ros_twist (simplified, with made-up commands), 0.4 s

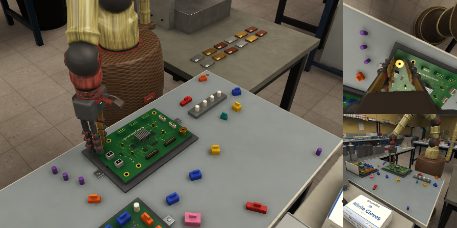R 382 -359 936, 0 0 -100, -44 90 0, 31. Base. Camera 994 -690 1610, -53 55 -65, 71 70 1

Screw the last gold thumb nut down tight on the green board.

twist: {linear: {x: -0.001, y: 0.002, z: 0.000}, angular: {x: 0.01, y: -0.02, z: 2.21}}
gripper: {position: 0.031}
cmd_vel: {linear: {x: 0.000, y: 0.000}, angular: {z: 0.000}}
